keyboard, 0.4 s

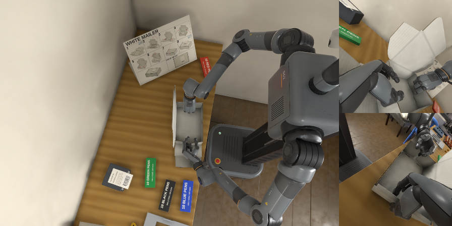R 119 1275 488, 1 93 37, -6 37 -93, 1, tips 16 30 122, 24 51 120, 6 45 64, -14 43 57. L 115 1241 273, 20 17 96, 97 -18 -17, 13, tips 20 -25 123, 25 -65 124, 6 -44 73, -13 -41 65. Base. Camera 1309, -1 94 33, 100 1 0

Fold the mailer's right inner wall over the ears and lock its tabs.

R> a1 r16 s3 k2 e1 z3 thumb -2 -12 3 index 0 8 3 L> z5
